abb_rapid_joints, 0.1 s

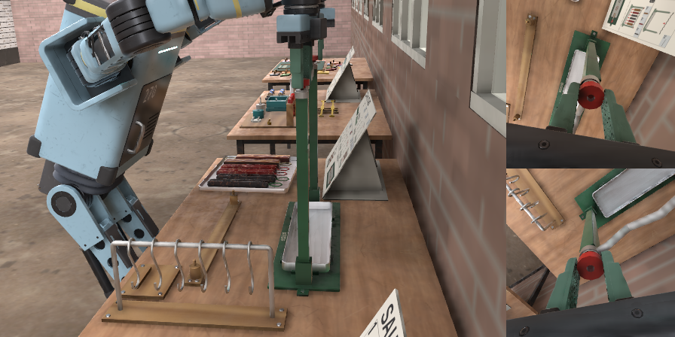R joints 136 53 -96 70 99 -107 -142, 546 -442 430, 0 0 -100, 35 94 0, 27. L joints 142 3 -108 62 123 -92 150, 546 12 433, 0 1 -100, 99 10 0, 27. Torso joints 442. Base. Camera 617 -1490 576, -15 95 -29, 99 15 -4
T_ROB_R: MoveAbsJ [136.3,53.0,-96.3,69.6,99.2,-107.1,-142.3], vmax, fine, tool0;
T_ROB_R: g_MoveTo 26.9;
T_ROB_L: MoveAbsJ [142.5,3.3,-107.9,61.7,123.3,-92.2,149.7], vmax, fine, tool0;
T_ROB_L: g_MoveTo 26.9;
Set_torso [441.8];
Set_base [0.0,0.0,0.0];

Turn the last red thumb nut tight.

T_ROB_R: MoveAbsJ [136.1,53.1,-96.2,69.7,99.2,-107.0,-116.6], vmax, fine, tool0;
T_ROB_R: g_MoveTo 0.0;
T_ROB_L: MoveAbsJ [140.6,4.0,-104.6,62.1,119.9,-93.6,125.9], vmax, fine, tool0;
T_ROB_L: g_MoveTo 0.0;
Set_base [0.0,-0.1,0.0];
